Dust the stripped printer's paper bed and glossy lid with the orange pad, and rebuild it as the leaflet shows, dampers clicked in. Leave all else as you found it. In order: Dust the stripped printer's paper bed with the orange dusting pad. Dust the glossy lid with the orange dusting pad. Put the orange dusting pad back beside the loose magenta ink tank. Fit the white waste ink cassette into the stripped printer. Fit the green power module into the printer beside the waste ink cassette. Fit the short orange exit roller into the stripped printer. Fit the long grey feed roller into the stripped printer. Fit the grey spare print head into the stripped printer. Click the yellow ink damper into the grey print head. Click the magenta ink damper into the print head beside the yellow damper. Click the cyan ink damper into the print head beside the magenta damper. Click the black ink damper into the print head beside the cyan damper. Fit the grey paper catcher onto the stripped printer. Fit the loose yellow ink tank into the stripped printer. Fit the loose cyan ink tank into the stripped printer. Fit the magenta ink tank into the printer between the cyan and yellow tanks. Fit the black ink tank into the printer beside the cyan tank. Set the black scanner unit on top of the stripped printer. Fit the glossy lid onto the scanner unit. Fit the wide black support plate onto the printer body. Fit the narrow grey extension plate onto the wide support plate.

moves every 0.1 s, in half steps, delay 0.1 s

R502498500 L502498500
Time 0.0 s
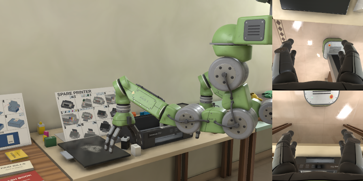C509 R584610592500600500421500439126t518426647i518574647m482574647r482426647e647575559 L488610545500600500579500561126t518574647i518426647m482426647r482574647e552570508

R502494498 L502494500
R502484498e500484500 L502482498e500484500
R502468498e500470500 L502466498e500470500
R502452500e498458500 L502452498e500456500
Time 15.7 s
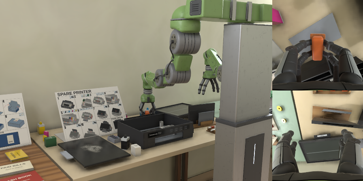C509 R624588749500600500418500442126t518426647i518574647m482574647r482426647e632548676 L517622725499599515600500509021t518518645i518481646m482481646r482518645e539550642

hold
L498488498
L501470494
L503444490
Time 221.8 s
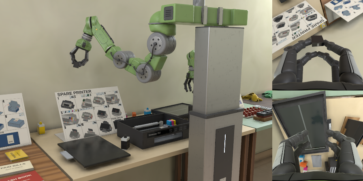C509 R600592782500600500557500418047t519468646i518531647m482531646r482469646e609548708 L408533682460592500409461484026t518520645i518478646m482495641r482505641e482526649

L486508483504492500500
L490520481506488499500
L493538471510482497500
L507562465511478493500
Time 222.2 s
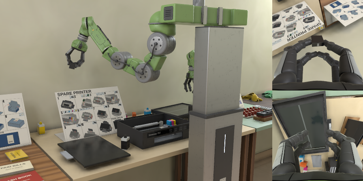C509 R600592782500600500557500418047t519468646i518531647m482531646r482469646e609548708 L405536678461592501411462476026t518520645i518478646m482495641r482505641e480529646

L526582460511476487500
L543592464510478483500
L553592469508480483500
L561592473504482482500
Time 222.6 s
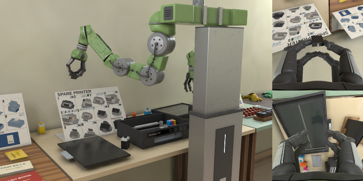C509 R600592782500600500557500418047t519468646i518531647m482531646r482469646e609548708 L410553670469595502413473459026t518520645i518478646m482495641r482505641e487539639

L564592476502484480500
L566590478502486480500
L568588478502486480500
L568588478502486480500
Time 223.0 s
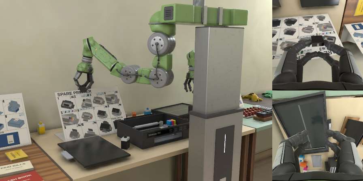C509 R600592782500600500557500418047t519468646i518531647m482531646r482469646e609548708 L422570666480598501415483450026t518520645i518478646m482495641r482505641e495545635

L566588478500486482500
L566588480500488482500
L564588482500488482500
L550578484499490486500
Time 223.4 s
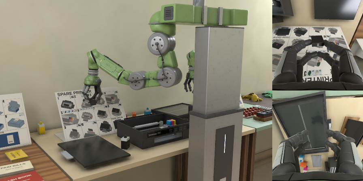C509 R600592782500600500557500418047t519468646i518531647m482531646r482469646e609548708 L436588662492600500419493442026t518520645i518478646m482495641r482505641e505553630

L535564487499492490500
L521546492501496494500
L511530495
L502516496
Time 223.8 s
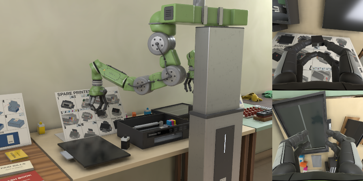C509 R600592782500600500557500418047t519468646i518531647m482531646r482469646e609548708 L444603660500600500422500437026t518520645i518478646m482495641r482505641e511559626

L500508498
hold
hold
hold
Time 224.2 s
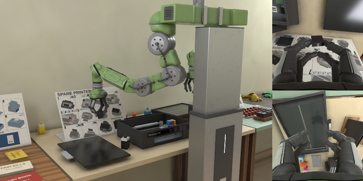C509 R600592782500600500557500418047t519468646i518531647m482531646r482469646e609548708 L444604660500600500422500437026t518520645i518478646m482495641r482505641e511559626

hold
hold
L502500500
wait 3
B496502500
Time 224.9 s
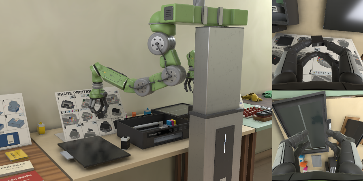C509 R600592782500600500557500418047t519468646i518531647m482531646r482469646e609548708 L444605660500600500422500437026t518520645i518478646m482495641r482505641e512559626

B486505500
B472510500
B458515501
B448519501
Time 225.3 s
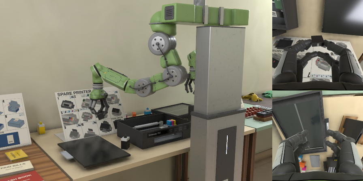C509 R602593774500600500557500418047t519468646i518531647m482531646r482469646e611548697 L447605651500600499422499437026t518520645i518478646m482495641r482505641e515559616

B442520501
B443520500
B448518500
B459515500
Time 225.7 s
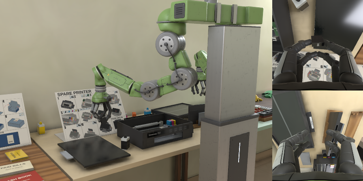C509 R609591747500600501557501418047t519468646i518531647m482531646r482469646e618548674 L454604625500600500422500437026t518520645i518478646m482495641r482505641e521559593

B472510501
B488505501
hold
hold
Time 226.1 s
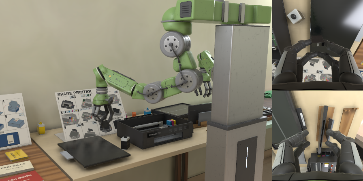C509 R611591740500600501557501418047t519468646i518531647m482531646r482469646e619548667 L456604618500600500422500437026t518520645i518478646m482495641r482505641e523559585

hold
hold
hold
hold
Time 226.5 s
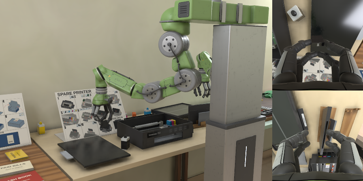C509 R610592742500600500557500418047t519468646i518531647m482531646r482469646e619548667 L455605619500600500422500437026t518520645i518478646m482495641r482505641e523559586

Le498482502
Re500502504 Le500480500
hold
Lt501478491i499533485
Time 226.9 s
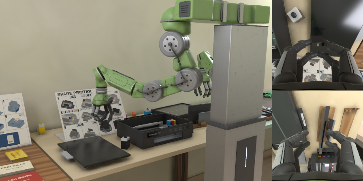C509 R610592742500600500557500418047t519468646i518531647m482531646r482469646e619548667 L455604619500600500422500437026t518520645i518478646m482495641r482505641e523557585

L504500500500498500500i499533485
L510498505500494500500i499533485
L520498518498490502500
L533498535496482504500
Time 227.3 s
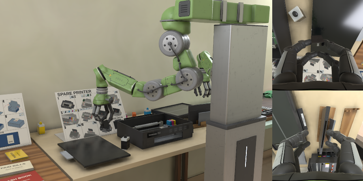C509 R611592741500600500557500418047t519468646i518531647m482531646r482469646e620548667 L457605620500600499425499434026t519520645i518478646m482495641r482505641e524557585

L546498550496474504500
L557500559496468504500
L562500564493464505500e519502514
L564498564493462505500e515502515
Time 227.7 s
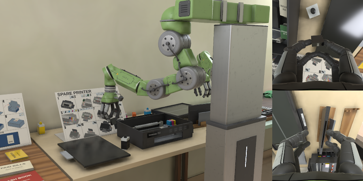C509 R611592742500600500557500418047t519468646i518531647m482531646r482469646e620549667 L468605632497600495440494420026t519520645i518478646m482495641r482505641e529556587

L565498560495462506500e512500517
L567498558495464506500e512496517
L567502556495464508500e510498521
L567500556495464508500e508498523
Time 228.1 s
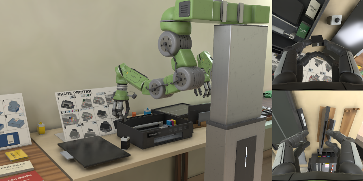C509 R611592742500600500557500418047t519468646i518531647m482531646r482469646e619549667 L481605644493599489463487408026t519520645i518478646m482495641r482505641e531556591

L567500554497464508500e508496525
L570498551497464508500e510492527
Re500500502 L572498547497464508500e510486527
L572498545497464508500e511490529
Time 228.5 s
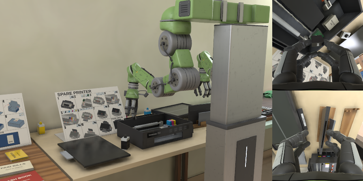C509 R611592742500600500557500418047t519468646i518531647m482531646r482469646e619548667 L495604655490598484488483402026t519520645i518478646m482495641r482505641e534554596

L575500541497464510500
L575500537497464510500
L579498533499464510500
L582498528499464510500e518488528
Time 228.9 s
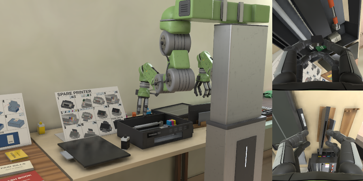C509 R611592742500600500557500418047t519468646i518531647m482531646r482469646e619549667 L509605662488597479511481403026t519520645i518478646m482495641r482505641e536552600

L582500524499466510500e520492528
L582500524499466512500
L582502522499466512500
L583508520499466512500
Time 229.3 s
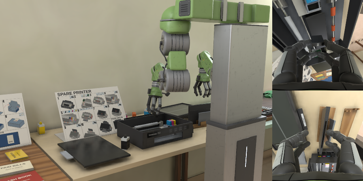C509 R611592742500600500557500418047t519468646i518531647m482531646r482469646e619549667 L526605668485596475536482408026t519520645i518478646m482495641r482505641e540548606

L575512519499470510500
L561516516499476508500
L541520510500482504500
L522520502502490502500
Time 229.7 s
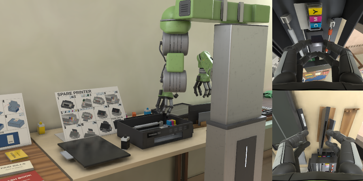C509 R611592742500600500557500418047t519468646i518531647m482531646r482469646e619549667 L541608672483594470555484418026t519520645i518478646m482495641r482505641e546544613

L508516499502496500500
L502510498
L500504498
hold
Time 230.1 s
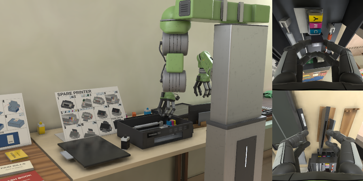C509 R611592742500600500557500418047t519468646i518531647m482531646r482469646e619549667 L542611672484594471557485419026t519520645i518478646m482495641r482505641e546545614

hold
Lt499479491i501533485
Li501533485
Li501533485
Li502533485
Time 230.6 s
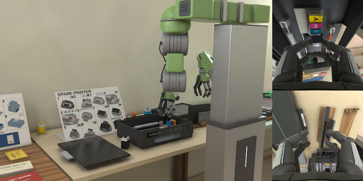C509 R611592742500600500557500418047t519468646i518531647m482531646r482469646e620549667 L542611672484594471557485419026t518520645i518478646m482495641r482505641e546546614

Li502533485
Li501533485
Li501533485
Li501533485
L498504498500500502500i501533485
L498514498500498502500i501533485
L498526498i501533485
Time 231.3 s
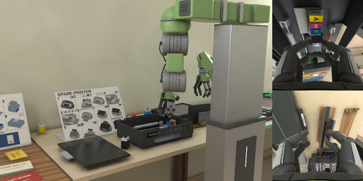C509 R611592742500600500557500418047t519468646i518531647m482531646r482469646e620549667 L542612672483594470557485419026t518520645i518478646m482495641r482505641e546546614

L498534498i501533485
L498536498i501533485
L498528498e500522502
L500518498e500516502
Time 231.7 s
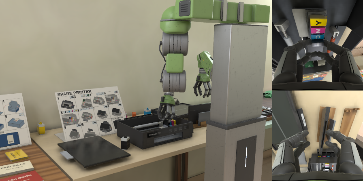C509 R611592742500600500557500418047t519468646i518531647m482531646r482469646e619549667 L541619672483594470558485420026t518520645i518478646m482495641r482505641e546550615

L500510496e500510502
L500504498e500502502
L500504496e500502502
Le500502502
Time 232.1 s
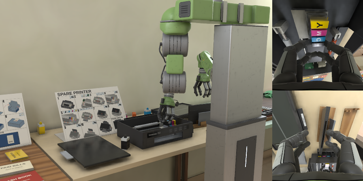C509 R611592742500600500557500418047t519468646i518531647m482531646r482469646e619549667 L541620672483594471558485420026t518520645i518478646m482495641r482505641e546551615

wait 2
L498506496t501474488i501538480m500520488r500480488
L498510496t501465481i501549468m500531477r500469477
L499520494t501464479i501550465m500532475r500467475
L501528492t500463478i501551465m500533475
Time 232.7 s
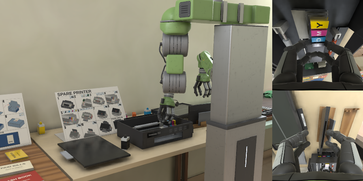C509 R611592742500600500557500418047t519468646i518531647m482531646r482469646e619549667 L541620672483594471557485419025t518520645i518479645m482495641r482505641e546551614

L501536490t500462478i500550467r500467475
L499544488
L501546486i500548471
L503548484
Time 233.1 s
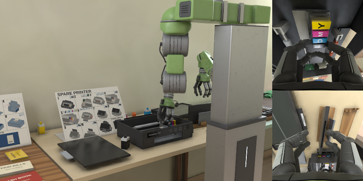C509 R611592741500600500557500418047t519468646i518531647m482531646r482469646e619549667 L541622673483595473558487419024t517522646i518482642m482495640r482505640e546552614

hold
Li500545474
hold
hold
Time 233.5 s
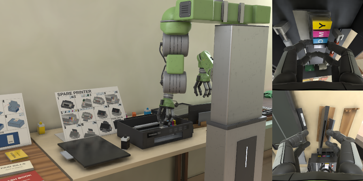C509 R611592741500600501557501418047t519468646i518531647m482531646r482469646e619549667 L541622673484595474558488419024t517524646i518483640m482495640r482505640e546553614

L505532486
L505518488
L505506492
L505496494
L505492494
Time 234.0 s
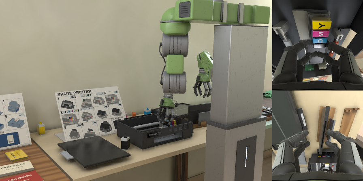C509 R611592742500600500557500418047t519468646i518531647m482531646r482469646e619549668 L541622673484595472558486420024t517523646i518482642m482495640r482505640e546552614

L505490494i500546471
L503492494
Li500548469
hold
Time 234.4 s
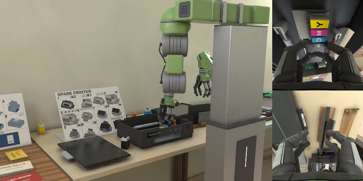C509 R611592742500600500557500418047t519468646i518531647m482531646r482469646e620549667 L541620673483594471558486420024t518521646i518480643m482495640r482505640e546551614

hold
L501504494t500479491i500528488m500518489r500481489
L501508494t500499500i500501500m500501500r500499500
L501508494t500501500i500500501m500499500r500501500
Lt500502500i500500501m500499500r500501500
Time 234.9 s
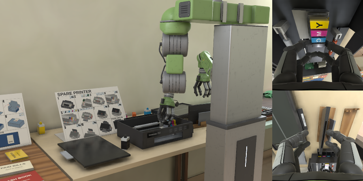C509 R611592742500600500557500418047t519468646i518531647m482531646r482469646e620549667 L541621673483594471558486420027t518523646i518479644m482494641r482506641e546551614

Lt500501499i500499500m500499499r500501499
Lt500501500i500497501m500499500r500501500
Lt500508500i500489502m500485503r500515503
Lt500511500i500484503m500480504r500520504
